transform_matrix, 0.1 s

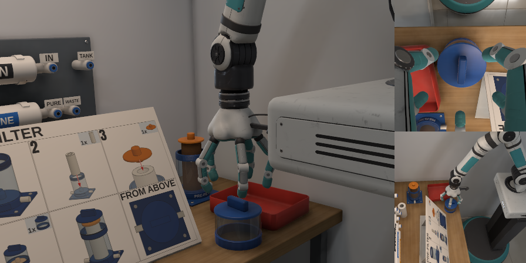R 464 -36 125, 0 0 -100, 79 62 0, 105, tips 0 -60 146, 57 -18 147, 36 49 146, -36 49 147, -58 -19 147. Camera -153 575 403, 75 -63 -20, -65 -76 -4
matrix: -0.619 0.785 0.003 0.464 0.785 0.619 0.001 -0.036 -0.002 0.003 -1.000 0.125; gripper: 0.105; thumb: 0.000 -0.060 0.146; index: 0.057 -0.018 0.147; middle: 0.036 0.049 0.146; ring: -0.036 0.049 0.147; little: -0.058 -0.019 0.147

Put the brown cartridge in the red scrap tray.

matrix: -0.620 0.784 0.001 0.496 0.784 0.620 0.001 -0.048 0.000 0.001 -1.000 0.156; gripper: 0.106; index: 0.058 -0.018 0.147; middle: 0.036 0.049 0.147; ring: -0.036 0.050 0.147; little: -0.058 -0.019 0.146
